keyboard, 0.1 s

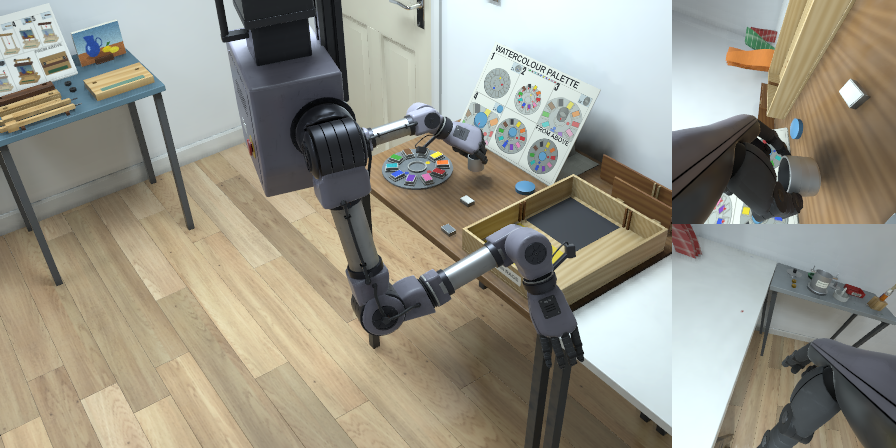R 371 1178 1103, 18 94 29, 25 24 -94, 96, tips 15 -12 123, 26 105 124, 5 106 125, -16 106 122, -40 102 103. L 308 1229 1864, 43 80 43, -79 10 60, 27, tips 14 -15 124, 23 -71 126, 5 -44 68, -11 -40 60, -27 -37 55. Base. Camera 1307, -5 61 79, 100 8 0

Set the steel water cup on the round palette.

L> a19 r2 w8 x15
